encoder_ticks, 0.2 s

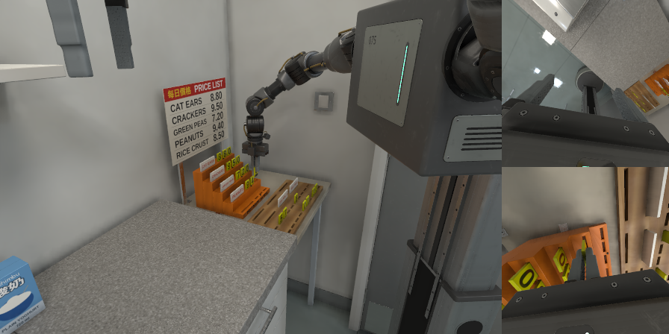R joints 56 75 -95 77 -52 0 -149, 357 -641 919, 0 0 -100, -87 48 0, 5. L joints 140 13 -133 79 -75 52 144, 563 220 1422, 0 0 -100, 0 -100 0, 110. Torso joints 936. Base. Camera 405 584 1435, -2 -92 -38, -100 3 -2
2688,2905,971,2927,1461,2046,356,5,3638,2200,537,2948,1199,2639,3686,110,936,0,0,2048

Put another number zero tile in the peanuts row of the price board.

2665,2888,966,2906,1490,2049,353,0,3638,2201,538,2950,1199,2639,3688,110,936,0,0,2048
